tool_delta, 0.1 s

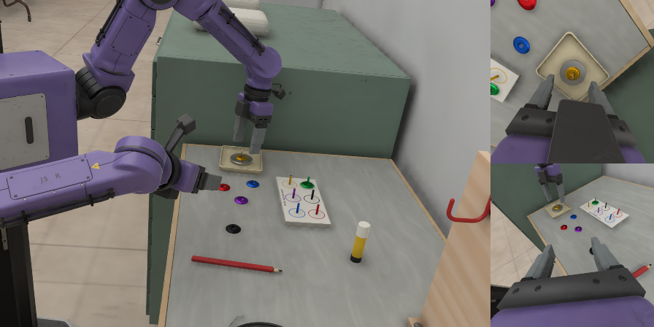R -41 468 856, 41 47 78, 89 0 -46, 71. L 63 547 1203, -8 99 -6, -54 0 84, 68. Camera 1451, 5 45 89, 99 -11 0

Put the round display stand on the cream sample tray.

R500500500 L505500460500500500514
